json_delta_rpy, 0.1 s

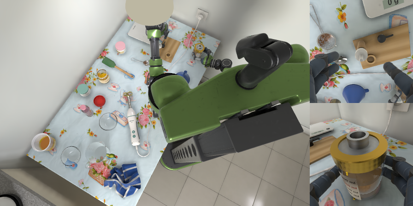R 536 -216 52, 92 16 -34, 17 -98 0, 64, tips 0 -40 145, 12 41 146, -12 40 146. L 620 59 166, 0 0 -100, 44 -90 0, 76, tips 0 47 145, 12 -46 147, -12 -46 147. Base. Camera -118 350 1264, 28 -11 -95, -28 -96 3

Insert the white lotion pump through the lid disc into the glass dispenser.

{"right": {"grip": 0.39}, "left": {"grip": 0.61}}
